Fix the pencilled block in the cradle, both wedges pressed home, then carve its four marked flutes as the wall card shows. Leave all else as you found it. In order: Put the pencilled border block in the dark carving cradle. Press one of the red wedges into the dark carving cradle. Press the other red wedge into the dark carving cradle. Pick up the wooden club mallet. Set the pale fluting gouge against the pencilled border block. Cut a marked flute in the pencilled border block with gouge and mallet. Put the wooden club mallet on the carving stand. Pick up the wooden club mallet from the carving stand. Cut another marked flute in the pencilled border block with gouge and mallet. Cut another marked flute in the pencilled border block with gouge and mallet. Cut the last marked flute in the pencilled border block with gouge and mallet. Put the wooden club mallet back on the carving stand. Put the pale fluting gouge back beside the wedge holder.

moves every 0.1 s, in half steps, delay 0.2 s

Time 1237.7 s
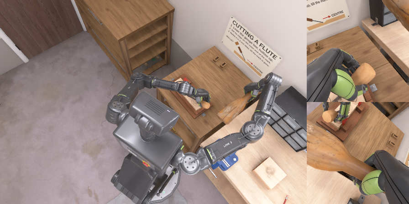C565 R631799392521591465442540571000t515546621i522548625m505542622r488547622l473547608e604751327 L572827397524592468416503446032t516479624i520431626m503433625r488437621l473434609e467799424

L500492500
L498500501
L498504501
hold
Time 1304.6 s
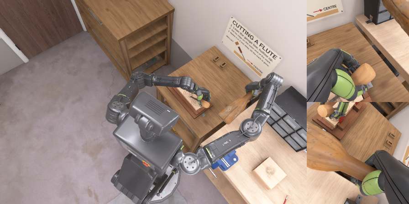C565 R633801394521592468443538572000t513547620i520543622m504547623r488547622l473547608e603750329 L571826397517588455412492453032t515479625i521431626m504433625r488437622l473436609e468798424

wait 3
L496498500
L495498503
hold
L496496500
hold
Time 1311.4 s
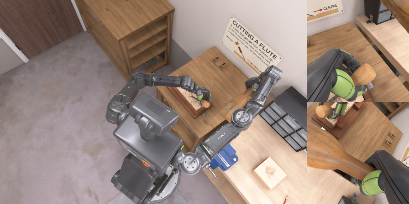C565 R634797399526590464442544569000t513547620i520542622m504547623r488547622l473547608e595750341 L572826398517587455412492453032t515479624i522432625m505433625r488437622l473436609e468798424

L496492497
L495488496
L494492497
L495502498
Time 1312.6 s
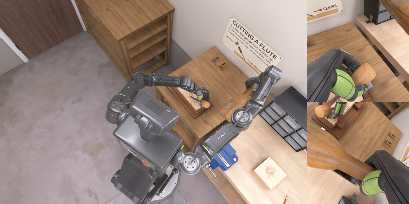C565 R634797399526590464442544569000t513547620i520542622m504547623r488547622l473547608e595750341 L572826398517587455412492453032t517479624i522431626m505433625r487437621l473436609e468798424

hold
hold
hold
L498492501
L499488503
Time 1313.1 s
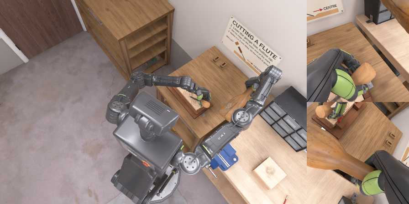C565 R634797399526590464442544569000t513547620i520542622m504547623r488547622l473547608e595750341 L572826398517587455412492453032t517479624i522431626m505433625r487438621l473436609e468798424

L499494503t502461486i498523492m500509497
L498502501
L496504500
hold
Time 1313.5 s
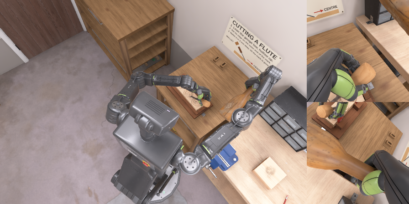C565 R634797399526590464442544569000t513547620i520542622m504547623r488547622l473547608e595750341 L572826399517587455412492453032t517479624i520431626m504433625r487438621l473436609e468798424

hold
hold
L497492499
L499488498
L499492498
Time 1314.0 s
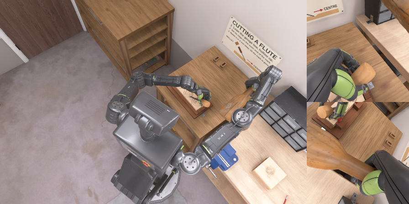C565 R634797399526590464442544569000t513547620i520542622m504547623r488547622l473547608e595750341 L572826399517587455412492453032t517478624i520431625m504433625r487438621l473436609e468798424

L497502499
L496504500t501462486
hold
hold
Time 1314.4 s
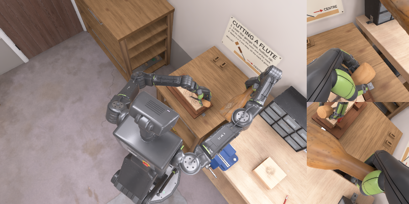C565 R634797399526590464442544569000t513547620i520542622m504547623r488547622l473547608e595750341 L572826399517587455412492453032t517478624i520431625m504433625r487438621l473436609e468798424

Rt515535477
hold
L497496499
L498496501
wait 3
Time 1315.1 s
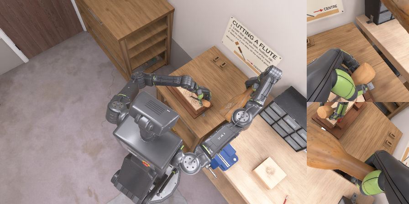C565 R634797399526590464442544569000t513547620i520542622m504547623r488547622l473547608e595750341 L572826399517587455412492453032t516479624i520431625m504432625r487437621l473436609e468798424

R456528533506514503500
R427562576516526500500 Lt500462486
R413578595520534499500
R424564582520534499500 L496500500
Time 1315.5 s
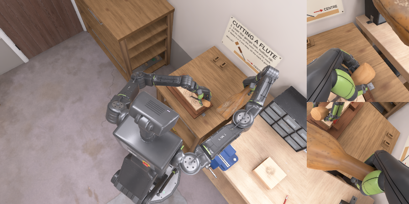C565 R629801405524591467447541574000t513547620i520542622m504547623r488547622l473547608e596750340 L573826399517588455412493453032t516479624i520431625m504432625r487437621l473436609e468798424

R474508519505510504500i497472480e503504496
R527452454491486509500i497475481e502480495 Lt510460486i501519493m500509497r502506498
R563422418483476507500i497474481 L504490486t514460486i501518494
R570420406477472508500
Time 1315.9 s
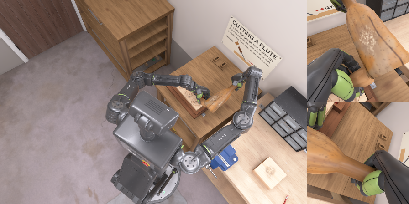C565 R620810415522593471454536581000t513547620i520542622m504547623r488547622l473548608e598756339 L572827400517588455412493453032t507480624i520434625m504432625r487434622l473436609e467798424

R541442433484478509500
R504472466490490507500i497472480 Li499521493r500504499
Re519496476
R484494488e532494462
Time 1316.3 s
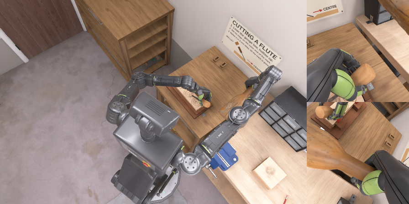C565 R634797400526590466440543568000t513547620i521542622m504547623r488547622l473547608e592751345 L573826399517588455412492453032t514479624i521431626m504432625r489436621l473436609e468798424

Re541494453
Re541494453
Re541494453
R486494487e541494453
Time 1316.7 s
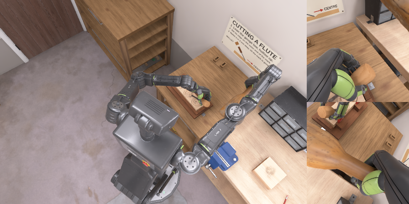C565 R634797401526590465440544567000t513547620i520542622m504547623r488547622l473547608e589751348 L572826399517587455412492453032t514479624i521431626m504432625r488436621l473436609e468798424

Re541496453
Re541496453
Re541496453 L495494498
Re541496453 L493490495
Re541496453 L492490493t506461486i499522493r500504499
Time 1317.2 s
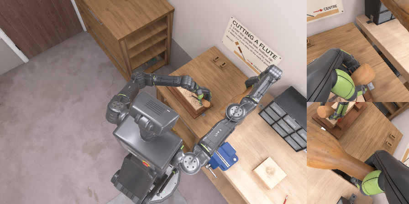C565 R634797401526590465441544568000t513547620i520542622m504547623r488547622l473547608e589751348 L573826399517587455412492453032t514479624i521431626m504432625r488436621l473436609e468798424

Re541496453 L492498493
Re541496453 L494504497
Re541496453
Re541496453
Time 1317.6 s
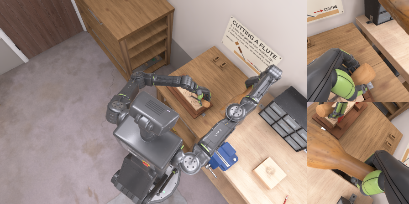C565 R634797401526590465441544568000t513547620i520542622m504547623r488547622l473547608e589751348 L572825398517588455412493453032t516479624i520431626m504432625r488436621l473436609e468798424

Re541496453 L496496497
Re541496453
Re541496453
Re541496453
Re541496453 L497494499
Re541496453 L498490501i500524492m500510497r500504499
Re541496453 L499490503
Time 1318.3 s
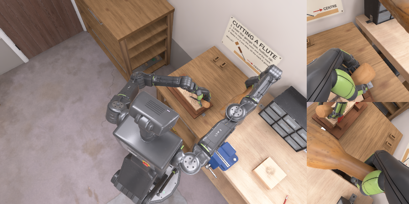C565 R634797401526590465441544568000t513547620i520542622m504547623r488547622l473547608e589751348 L572826398517587455412492453032t516478625i520431626m504432625r488436621l473436609e468798424

Re541496453 L499498503
Re541496453 L498504501
Re541496453
Re541496453
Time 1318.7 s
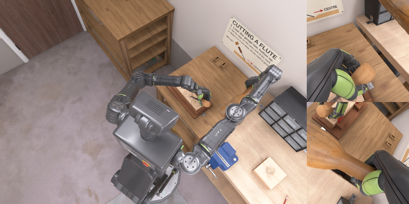C565 R634797401526590465441544568000t513547620i520542622m504547623r488547622l473547608e589751348 L572826398517587455412492453032t516479625i522431626m503432626r488437621l473436609e468798424

Re541496453
Re541496453
Re541496453
Re541496453 Lt503462485
R479502495499504503500e551498443
R461522516505516502500e567504423
R445538532510526501500e547514443 L498498496
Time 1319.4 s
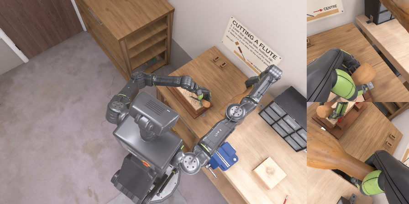C565 R634797401526590465441544568000t513547620i520542622m504547623r488547622l473547608e589751348 L572826398517587455412492453032t516479624i522431626m503432626r488437621l473436609e468798424

R435550553513530502500e517522482
R430560576516534500500e500528504
R449538557513522502500
R510470476493492508500 L498494496
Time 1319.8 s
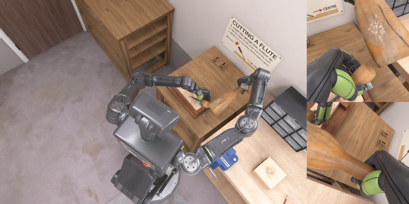C565 R624807410523593470456537582000t513547620i520542622m504547623r488547622l473547608e600753335 L572826398517588455412492453032t516479624i521431626m503432626r488436621l473436609e468798424

R569410401476468511500 Lt511460486i499519493
R575406391478468510500
R536446433487480509500
R501480477 Li499523492
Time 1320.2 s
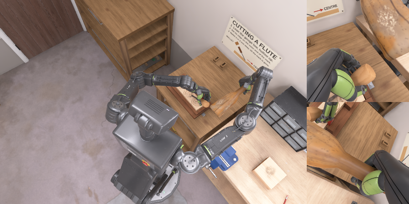C565 R630800402525591466446542573000t513547620i520542622m504547623r488547622l473547608e599752336 L572826399517587455412493453032t515479624i522432626m503433626r488436622l473436609e468798424

R488492495
hold
hold
hold
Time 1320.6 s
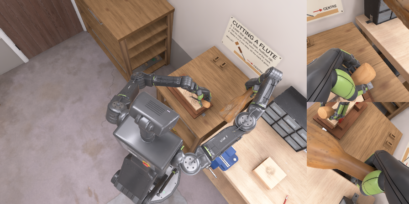C565 R633797398525590465442543569000t513547620i520542622m504547623r488547622l473547608e598750337 L572826398517587455412492453032t516479624i522431626m503432626r488436622l473436609e468798424

hold
hold
R485496492 L498496496
Lt503462486m501510496
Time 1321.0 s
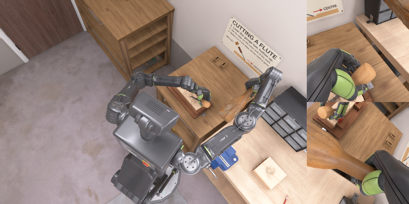C565 R634797398525590465442543569000t513547620i520542622m504547623r488547622l473547608e598750337 L572826398517588455412492453032t516479624i522431626m503432626r488436622l473436609e468798424

hold
hold
L496492500
L494486501
R489494492 L494492501
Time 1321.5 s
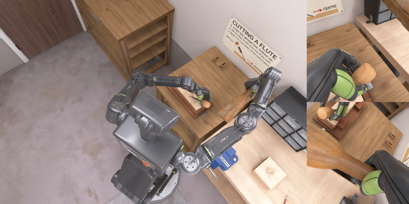C565 R633797398525590465442543569000t513547620i520542622m504547623r488547622l473547608e599750336 L572826398517587455412492453032t516479624i522431626m504432626r488436622l473436609e468798424

L495502498
L496506497
hold
hold
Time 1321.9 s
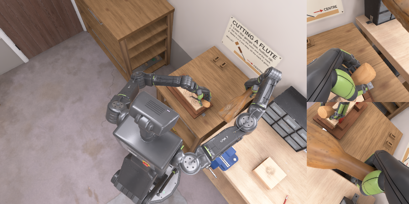C565 R633797398525590465442543569000t513547620i520542622m504547623r488547622l473547608e599750336 L572826398517587455412492453032t516479624i522431626m504432626r488436622l473436609e468798424

hold
L496496500
hold
L495496503
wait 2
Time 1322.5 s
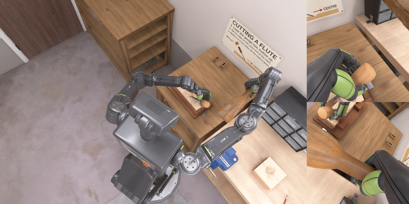C565 R633797398525590465442543569000t513547620i520542622m504547623r488547622l473547608e599750336 L572826398517587455412492453032t516479624i522431626m504432626r488436622l473436609e468798424

hold
L493496499
hold
L493496499
hold
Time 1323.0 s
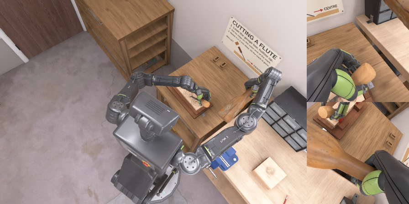C565 R633797398525590465442543569000t513547620i520542622m504547623r488547622l473547608e599750336 L571826399517587455412492453032t516479624i522431626m504432626r488436622l473436609e467798424

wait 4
L496498497
Lt502462486
hold
hold
R461520533504518500500e505506493
R431548574512538493500e506514494 L499498498
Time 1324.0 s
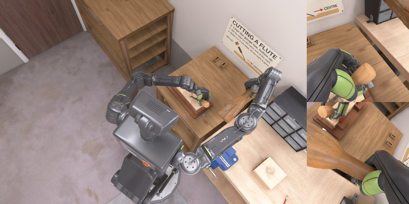C565 R633797398525590465442543569000t513547620i520542622m504547623r488547622l473547608e599750336 L571826398517587455412492453032t516479624i522431626m504432626r488436622l473436609e467798424

R417568595515544494500e496526514
R434558581515534499500e490528524 L496498500
R501486490494498506500e496500505
R567404400475466513500e497468495 Lt510460486i498520493m501510496
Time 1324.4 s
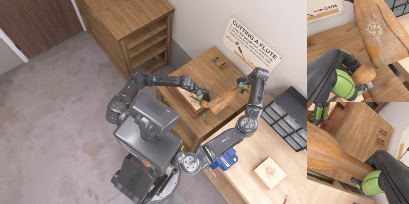C565 R622806410524592468460539583000t513547620i520542622m504547623r488547622l473547608e600752335 L571826399517588455412492453032t514479624i522432626m504432626r488436622l473436609e467799424

R576398389477466512500e495464496
R535444434486480512500t514534478i497473481
Ri497473480
R488494499
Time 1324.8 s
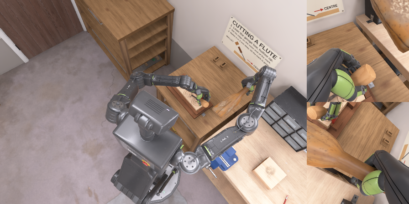C565 R631796399526590464447545572000t513547620i520542622m504547623r488547622l473547608e600748334 L571826399517587455412493453032t514480625i521432625m504433625r488436622l473436609e467798424

hold
hold
hold
hold
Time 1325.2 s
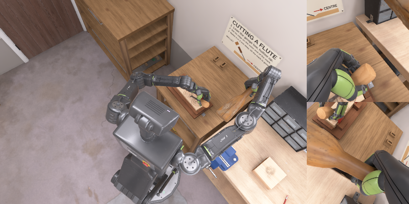C565 R632795398526589463445545570000t513547620i520542622m504547623r488547622l473547608e598748337 L571826399517587454412492453032t515479625i521432626m504433625r488436622l473436609e467799424

L498496496
L498496496
hold
hold
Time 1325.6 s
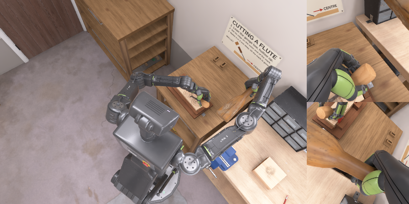C565 R633795397526589463445545570000t513547620i520542622m504547623r488547622l473547608e598748336 L571826398517587455412492453032t515479625i521432626m504433625r488436622l473436609e467799424

hold
hold
R494496497498502501500 L494490494500502500500
R498498501502504495500 L492480493
R505500509505508488500 L487466489502506499500
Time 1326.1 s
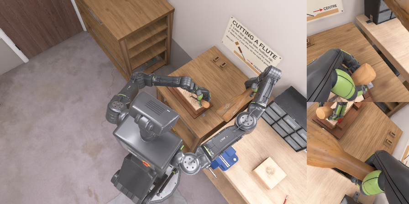C565 R633795398526589463445545570000t513547620i520542622m504547623r488547622l473547608e598748336 L571826398517587455412492453032t515479625i521432626m504433625r488436622l473436609e467799424

R513504516511510483500 L483458484504508500500
R520508524514512479500 L481458478507514501500
R525508525516516475500 L484466475507522501500
R524510528515516474500 L487482468509530500500
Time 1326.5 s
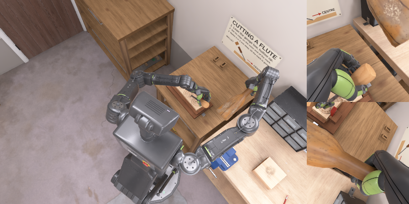C565 R635796401533588466453546575000t513547620i520542622m504547623r488547622l473547608e600748333 L569820396515588455410493456032t515479625i521432626m504433625r488436622l473436609e467796425

R525510530515516474500 L492494464513534500500
R525510530515514474500 L493502463513536500500
R525508530517514473500 L493504465513536500500
R520508525517514473500 L491506466513536500500
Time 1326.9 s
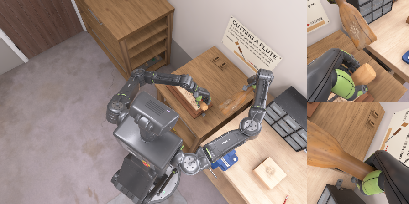C565 R643800408549583473472544586000t513547620i520542622m504547623r488547622l473547608e602748330 L567817390506591460403496475032t515479625i521432626m504433625r488436622l473436609e470793426

R515508519517514473500 L492506464513536500500t506461485i499523492
R505508504515514474500e505492488 L493506465513536500500
R491508491516514475500 L494506467513536500500
R477508478515514478500 L495510469513536500500
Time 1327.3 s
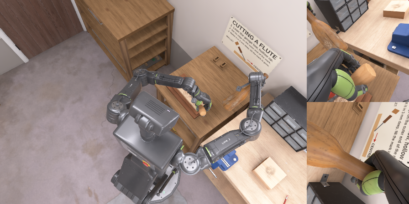C565 R649803414564573478491536593000t513547620i520542622m504547624r488547622l473547608e603749329 L566819383497595469400497501032t516479625i521432626m504433625r488437622l473436609e474792425

R469508471514514479500 L496514472513536500500
R468508470513512482500 L499518478513536500500
R471506475512510484500 L502522483513536500500
R479502482509508488500 L503526485513536500500t502461485
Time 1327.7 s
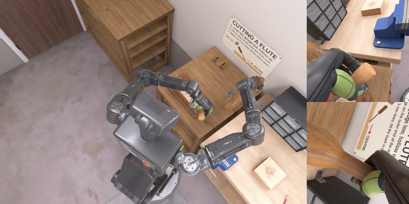C565 R646806410576562479507525597000t513547620i520542622m504547624r488547622l473547608e605747323 L565822377490597480404496528032t517479625i521431626m504433625r488437621l473436609e479791423

R485500490505506493500 L503528485513536500500
L503528485513536500500
R492494498501500502500 L504526486513536500500
R495492498502500504500 L504532486513534500500
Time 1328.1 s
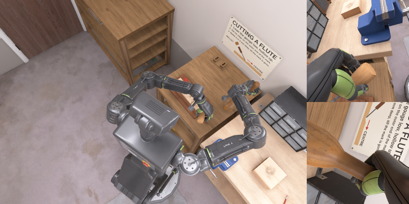C565 R643807406581554479515516598000t513547620i520542622m504547624r488547622l473547608e606748321 L566828374486599493415492552032t517479625i521431626m504433625r488437621l473436609e484790420

L507538487513532500500
L509546491511528499500e527502479
L511548494509524500500e524496480
L510548497508520498500e525494482
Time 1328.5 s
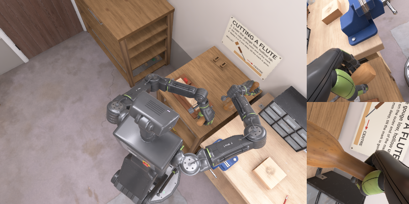C565 R642807406581554479515515598000t513547620i520542622m504547624r488547622l473547608e606748321 L568835372486599507431485571032t517479624i521431626m504433625r488437621l473436609e490791415

L511544499506514499500e520498482
R495494498501500502500 L506530499504510498500
L502518499502506499500
L497506499502502499500
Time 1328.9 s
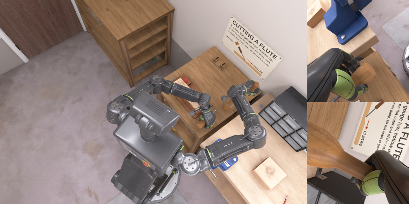C565 R643807406581554479515515598000t513547620i520542622m504547624r488547622l473547608e606748321 L571846371487598514443481580032t517479624i521431626m504433625r488437621l473436609e495790412

L497500499t502462486m500509497
hold
hold
hold
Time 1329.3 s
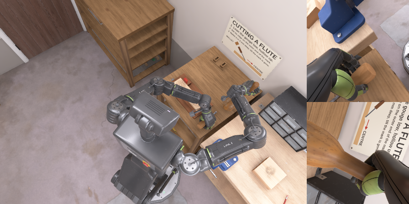C565 R642807406582554480515515598000t513547620i520542622m504547624r488547622l473547608e606748321 L572849371488598515445481581032t517479625i521431626m504433625r488437621l473436609e496791410

hold
R497494499 L496496500
R499494503
R498494505 L495498503t501462486
R497494506
R496494502
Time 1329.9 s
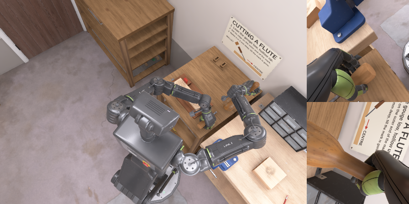C565 R643807407582554479515515598000t513547620i520542622m504547624r488547622l473547608e606748321 L572849371488598515445481581032t516479624i521431626m504432625r488437621l473436609e496791410

hold
hold
R495500498 L496504497
R496508497500500500500t512527485i497479486m501492495e498502508 L496510497
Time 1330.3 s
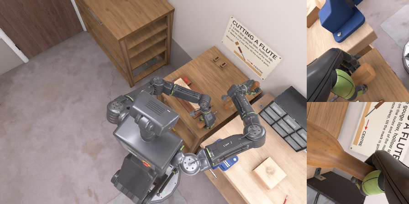C565 R643807408582554479515515598000t513547620i520542622m504547624r488547622l473547608e606748322 L571849372488598515445481581032t515479624i521431626m504432625r488436622l473436609e495791411

R495508498t504510496i499492496m500497498 L497518499
Rt500499500i500501500m500501500r500501500l500501500 L497518499
R492508498t501497500i500503500m501503500r500504500l500503500 L496514500
R489514497497498504500t501495501i501504500m500504500r500506500l499505500 L498508501
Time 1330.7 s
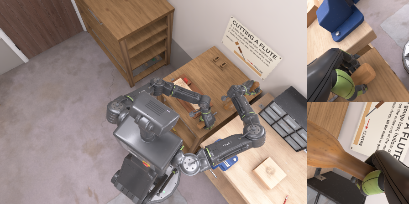C565 R643808407582553480515514598000t512547620i520542622m502547623r488547622l473547608e606748322 L572852372488598515445481581032t515479624i521431626m504432625r488436622l473436609e496793410

R486520496496498505500t502485504i501516502m500511501r500513500l499512501
R485522497496498505500t503480506i501521503m500511502r500512500l499512501 L498502501t502470491i498518495m501508498
R483522498496498505500t504474506i501520505m500509502l500509501 Lt500490498i499506498m500503499r500501500
R484518500496498502500t503485502i500507502m501504500l501506500 Lt500501500i500499500m500499500r500499500l500499500
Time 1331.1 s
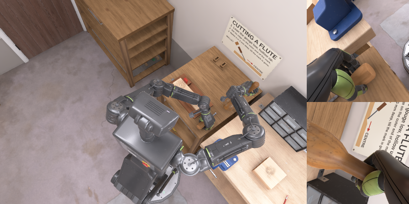C565 R642811407581555480513516598000t512547619i521545621m503553623r488554622l472553608e606749322 L571854372488598515445481581032t515479624i521431626m504432625r488436622l473436609e496794409

R487516498496498502500t501500500i499499500m501501500l501503500 L496500502499500498500t500503500i501497500m500497500r500496500l500496500
R489512497496498502500t500506500i499497500 L496498500498500496500t500504499i501495500m500495500r500494500l500494500
R492504498t499507500 L496496500497502495500t500513499i501484500m500484500r500486500l500481500
Rt499507500i500496500m500496500r500495500l500496500 L496496500495502496500t500511500i500487500m500486500r500482500
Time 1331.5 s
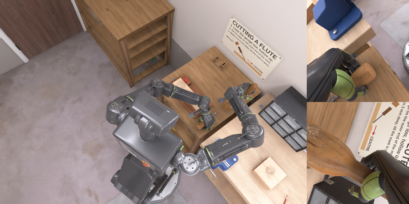C565 R639816407580556480511519597024t516524624i521563625m503562625r488562622l473564609e606751323 L572854372489598515445481581037t516482625i521429626m504431626r488435622l473434609e495794409

Rt500506500i500495500 L496496500495500496500t500506500r500487500
Rt500505500i500495500m500495500r500494500l500496500 L496496500496500493500t499500500l500495499
R497498499t500505500i500495500m500495500r500494500l500496500 L494496501495500491500i500501500
Rt500505500i500494500m500495500r500494500l500496500 L494496501493500492500t500499500i500501500l500498500
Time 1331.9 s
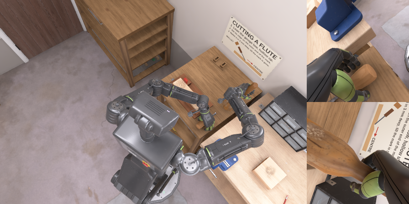C565 R638817406580556479511520597011t515533624i521559625m504559625r488559622l472561609e606751323 L571854372492599512445485582062t515493624i521415626m504416626r488417622l473416609e493795410

Rt500499500i500495500m500495500l500496500 L495496503493500492500
Rt501505498i500497498m500499499r500496500l500494500 L495496503493500490500
Rt503525489i499488494m501496497 L494496501492500489500
Rt506542475i498480488m501491494 L494496501492502489500
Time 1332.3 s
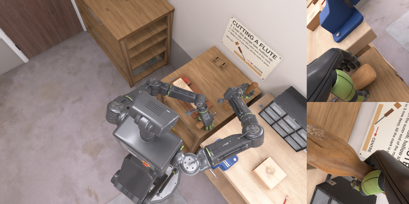C565 R638817406580556480511520597001t515537625i521553626m504553625r488552622l472556609e606751323 L571854372498600508444492583061t515492624i521416626m504415626r487416622l472413609e490797412

Rt508543469i498476485m501489493
Rt508537473i498474485m501491495 L498496501498500496500
Rt508535475i497473484m501490495r500499500l500499500
Rt508534476
